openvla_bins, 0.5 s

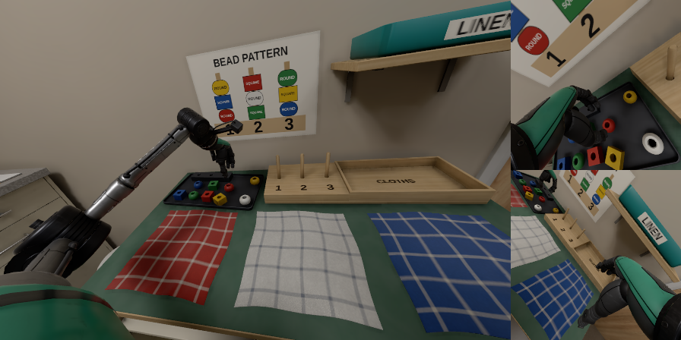R 378 -19 162, 18 81 56, -21 -53 82, 96, tips 15 -12 123, 21 106 124, 4 106 125, -13 107 122, -28 104 102. L -97 -3 599, 14 86 49, -12 51 -85, 45, tips 15 -17 125, 24 -77 125, 6 -77 126, -10 -41 66, -21 -39 59. Base. Head 32 17. Camera 381, -14 -86 -50

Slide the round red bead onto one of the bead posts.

128 128 128 128 128 128 255 128 128 128 128 128 128 128 128 128 128 128 128 128 128 128 122 132 132 127 123 126 121 128 128 128 128 128 128 128 128 128 128 128 128 128 128 128 128 128 128 128 128
